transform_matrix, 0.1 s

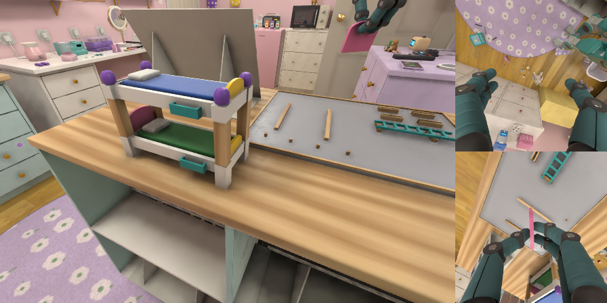R 303 -596 1038, 8 -11 -99, -83 55 -13, 1, tips 0 -8 145, 12 10 146, -12 9 147. L 300 389 1097, 0 0 -100, -76 -65 0, 112, tips 0 66 145, 12 -64 147, -12 -64 147. Base. Head -46 35. Camera 170 -63 1058, 57 -59 -57, -72 -70 0
right matrix: -0.559 -0.826 0.079 0.303 -0.828 0.550 -0.108 -0.596 0.046 -0.126 -0.991 1.038; gripper: 0.001; thumb: 0.000 -0.008 0.145; index: 0.012 0.010 0.146; middle: -0.012 0.009 0.147
left matrix: 0.647 -0.763 0.000 0.300 -0.763 -0.647 0.000 0.389 0.000 0.000 -1.000 1.097; gripper: 0.112; thumb: 0.000 0.066 0.145; index: 0.012 -0.064 0.147; middle: -0.012 -0.064 0.147
base: 0.000 0.000 0.000
head: -0.797 0.612

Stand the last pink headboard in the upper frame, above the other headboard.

right matrix: -0.455 -0.883 0.114 0.337 -0.889 0.444 -0.110 -0.547 0.046 -0.151 -0.987 1.039; gripper: 0.000; thumb: 0.000 0.004 0.139; index: 0.012 0.000 0.143; middle: -0.012 -0.001 0.142
left matrix: 0.647 -0.763 0.000 0.300 -0.763 -0.647 -0.001 0.389 0.001 0.000 -1.000 1.097; gripper: 0.113; index: 0.012 -0.065 0.147; middle: -0.012 -0.065 0.147
